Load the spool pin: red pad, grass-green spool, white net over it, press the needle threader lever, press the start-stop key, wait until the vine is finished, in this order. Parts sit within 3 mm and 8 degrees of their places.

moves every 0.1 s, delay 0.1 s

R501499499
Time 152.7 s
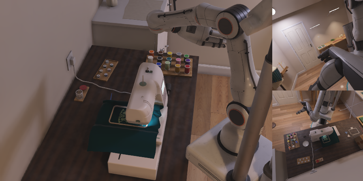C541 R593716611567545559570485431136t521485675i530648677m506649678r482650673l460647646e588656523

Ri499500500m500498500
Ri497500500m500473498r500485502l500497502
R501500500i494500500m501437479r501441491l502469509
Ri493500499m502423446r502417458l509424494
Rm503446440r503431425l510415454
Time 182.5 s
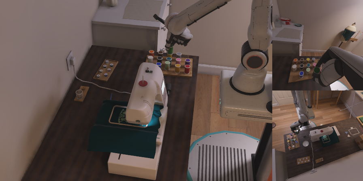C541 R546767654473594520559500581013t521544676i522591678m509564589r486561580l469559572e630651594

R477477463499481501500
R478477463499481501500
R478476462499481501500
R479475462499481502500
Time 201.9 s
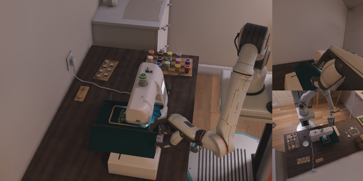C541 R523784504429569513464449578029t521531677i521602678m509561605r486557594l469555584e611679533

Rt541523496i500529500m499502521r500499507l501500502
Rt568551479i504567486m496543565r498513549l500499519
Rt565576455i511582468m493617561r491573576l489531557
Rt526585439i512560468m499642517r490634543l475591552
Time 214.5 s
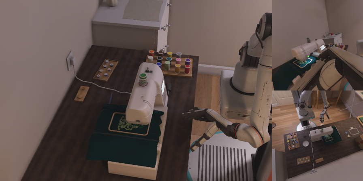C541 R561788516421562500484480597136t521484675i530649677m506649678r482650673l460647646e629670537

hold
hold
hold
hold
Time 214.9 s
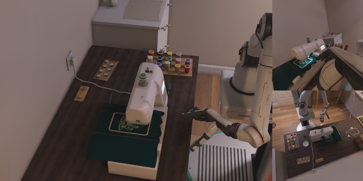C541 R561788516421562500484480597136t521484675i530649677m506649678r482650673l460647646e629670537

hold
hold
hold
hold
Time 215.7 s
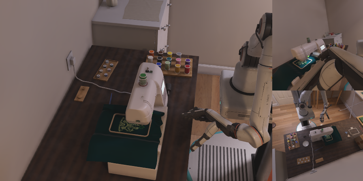C541 R561788516421562500484480597136t521484675i530649677m506649678r482650673l460647646e629670537

hold
hold
hold
hold
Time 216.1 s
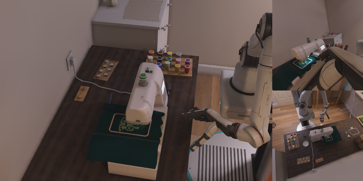C541 R561788516421562500484480597136t521484675i530649677m506649678r482650673l460647646e629670537

hold
hold
hold
hold
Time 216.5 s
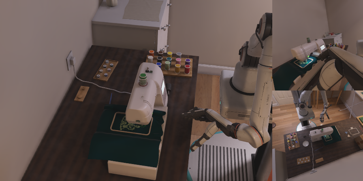C541 R561788516421562500484480597136t521484675i530649677m506649678r482650673l460647646e629670537

hold
hold
hold
hold
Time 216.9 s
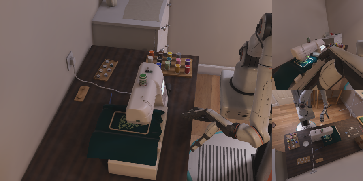C541 R561788516421562500484480597136t521484675i530649677m506649678r482650673l460647646e629670537

hold
hold
hold
hold
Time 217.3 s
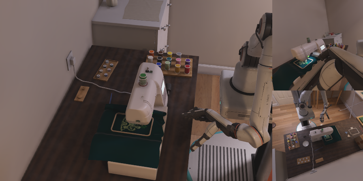C541 R561788516421562500484480597136t521484675i530649677m506649678r482650673l460647646e629670537

hold
hold
hold
hold
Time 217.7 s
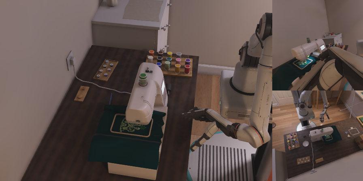C541 R561788516421562500484480597136t521484675i530649677m506649678r482650673l460647646e629670537

hold
hold
hold
hold
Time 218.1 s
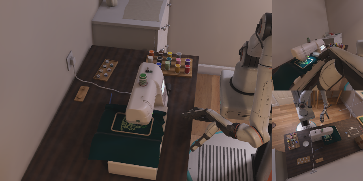C541 R561788516421562500484480597136t521484675i530649677m506649678r482650673l460647646e629670537

hold
hold
hold
hold
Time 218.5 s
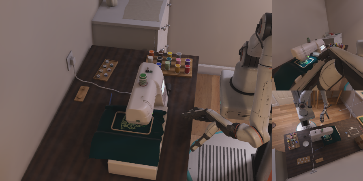C541 R561788516421562500484480597136t521484675i530649677m506649678r482650673l460647646e629670537

hold
hold
hold
hold
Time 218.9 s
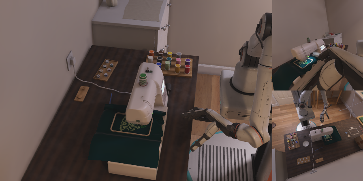C541 R561788516421562500484480597136t521484675i530649677m506649678r482650673l460647646e629670537

hold
hold
hold
hold
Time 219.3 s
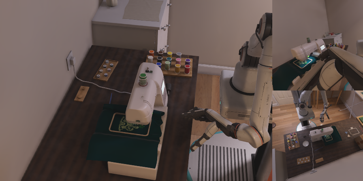C541 R561788516421562500484480597136t521484675i530649677m506649678r482650673l460647646e629670537

hold
hold
hold
hold
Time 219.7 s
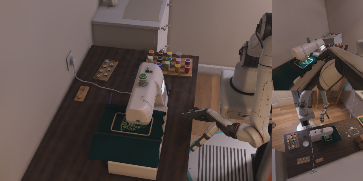C541 R561788516421562500484480597136t521484675i530649677m506649678r482650673l460647646e629670537

hold
hold
hold
hold
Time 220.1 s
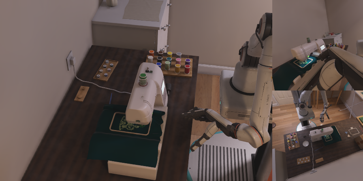C541 R561788516421562500484480597136t521484675i530649677m506649678r482650673l460647646e629670537

hold
hold
hold
hold
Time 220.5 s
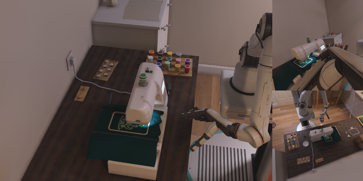C541 R561788516421562500484480597136t521484675i530649677m506649678r482650673l460647646e629670537

hold
hold
hold
hold
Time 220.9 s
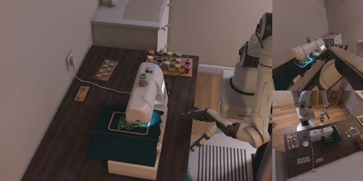C541 R561788516421562500484480597136t521484675i530649677m506649678r482650673l460647646e629670537

hold
hold
hold
hold
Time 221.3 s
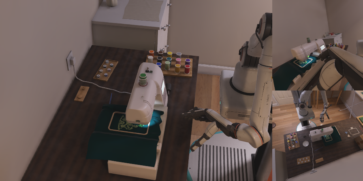C541 R561788516421562500484480597136t521484675i530649677m506649678r482650673l460647646e629670537

hold
hold
hold
hold
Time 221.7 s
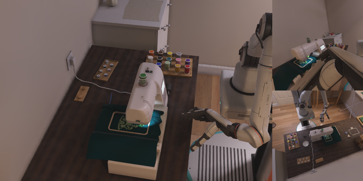C541 R561788516421562500484480597136t521484675i530649677m506649678r482650673l460647646e629670537

hold
hold
hold
hold
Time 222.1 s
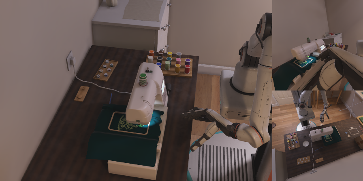C541 R561788516421562500484480597136t521484675i530649677m506649678r482650673l460647646e629670537

done
